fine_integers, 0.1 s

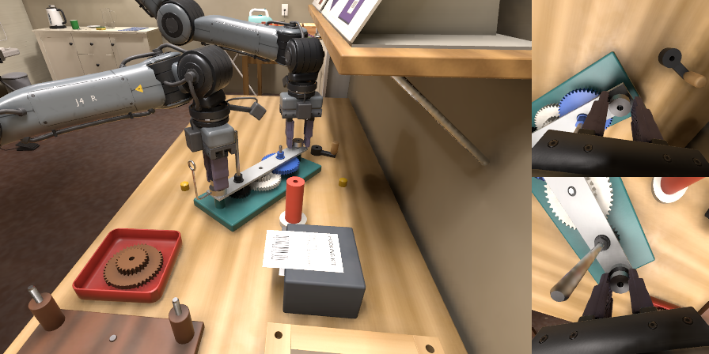R 417 -103 90, 0 0 -100, 58 -81 0, 27. L 578 109 78, 0 0 -100, 98 20 0, 35. Base. Camera 559 -579 409, -8 84 -54, 100 9 0
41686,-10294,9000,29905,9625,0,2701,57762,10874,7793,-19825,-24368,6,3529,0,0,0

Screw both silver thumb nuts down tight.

41700,-10401,9005,27453,15274,0,4201,57744,10867,7795,-13959,-28144,6,4195,3,-9,1
